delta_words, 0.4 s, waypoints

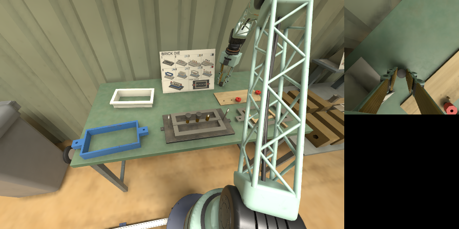R 415 610 916, 0 100 1, 72 0 -69, 32. Base. Head -11 48. Camera 648, 0 74 67, 100 0 0

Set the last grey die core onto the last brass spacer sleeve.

R left 6 up 44 near 12 ccw 6 close 10 B500500500
